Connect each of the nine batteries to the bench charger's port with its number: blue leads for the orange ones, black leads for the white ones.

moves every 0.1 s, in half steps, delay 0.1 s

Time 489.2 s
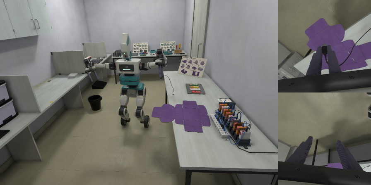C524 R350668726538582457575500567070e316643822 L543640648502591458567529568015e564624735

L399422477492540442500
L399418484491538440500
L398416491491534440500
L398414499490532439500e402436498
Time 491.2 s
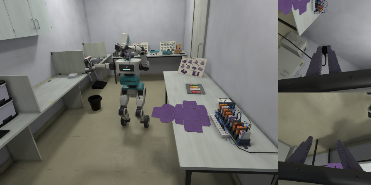C524 R350668726539582457574500567070e316644822 L476584652561526425558421520015e498587738

B505500501
B511500503
B518500505
B526500506
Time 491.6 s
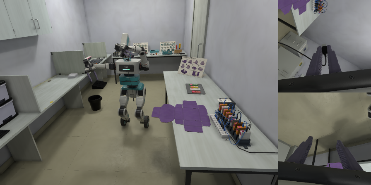C524 R350668721539582457574500567070e315644817 L476584648562526426558421520015e498587734

B533500508
B539500510
B545501511
B550501512
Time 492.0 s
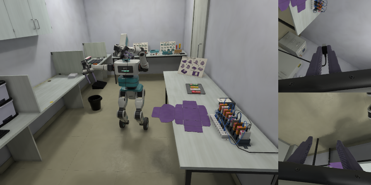C524 R349668704540582458572500569070e312644803 L477584635564526427557421522015e497587723

B555501514
B559501515
B563501516
B566501516
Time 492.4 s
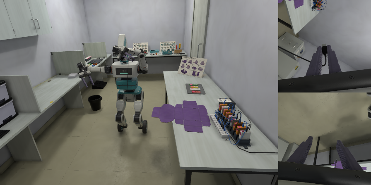C524 R349668675542582460569500572070e307644774 L480584612567526430556421524015e495587702

B568501517
B570501517
L500500500 B571501518
B571501518
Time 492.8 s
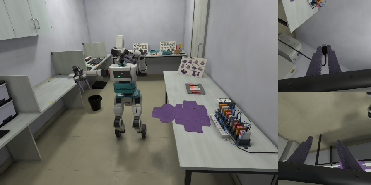C524 R350668640544582462565500576070e303644737 L484584583570526434555421527015e495587674

B570501518
B568501517
B566501516
B563501516
